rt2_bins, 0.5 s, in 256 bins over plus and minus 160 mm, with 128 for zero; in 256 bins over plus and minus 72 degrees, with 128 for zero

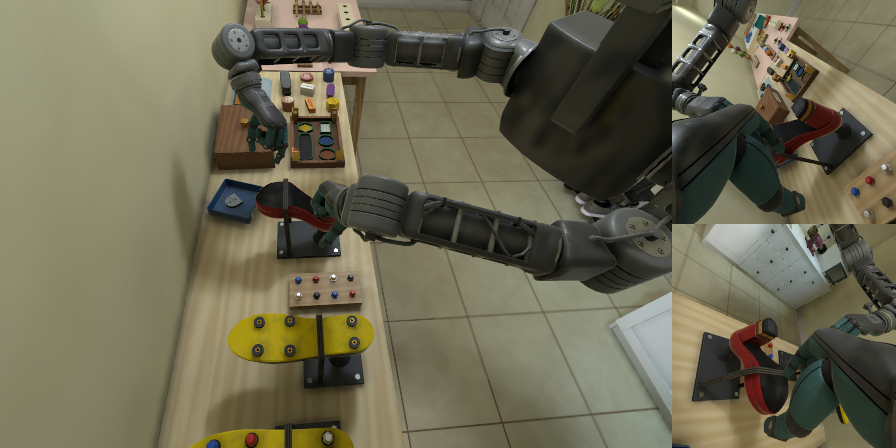R 632 -373 269, 35 17 -92, -43 90 0, 36, tips 14 11 124, 15 82 126, 6 43 74, -10 40 66. L 635 -122 273, 34 -21 -92, 50 87 -1, 37, tips 15 -11 125, 15 -83 126, 6 -43 74, -10 -40 66. Base. Camera 863 200 804, -38 -47 -80, -82 56 6

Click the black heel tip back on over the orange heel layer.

0 128 128 128 128 128 128 158 128 128 128 128 128 128 128 128 128 128 128 128 129 129 128 129 128 127 155 128 128 128 128 128 128 128 128 128 128 128 128 128 128 128
